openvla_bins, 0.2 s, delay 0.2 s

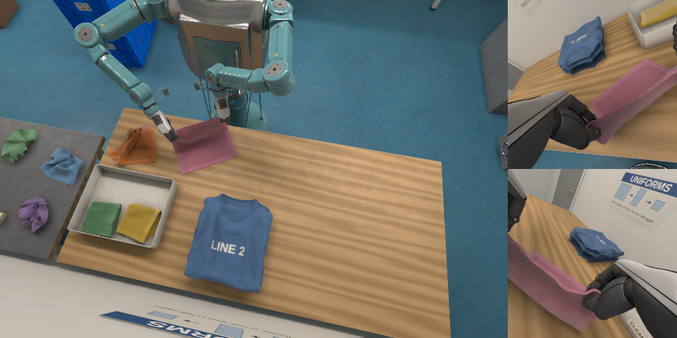R -351 -149 1214, 23 37 90, 37 82 -43, 0, tips 17 44 122, 22 55 125, 5 51 123. L -147 -233 1237, -13 17 98, -37 -92 11, 0, tips 16 -46 122, 21 -56 125, 3 -53 124. Base. Camera 1982, -1 -37 -93

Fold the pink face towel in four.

124 122 138 134 125 128 0 128 128 128 128 128 128 128 128 128 125 122 138 136 126 129 0 128 128 128 128 128 128 128 128 128 128 128 128
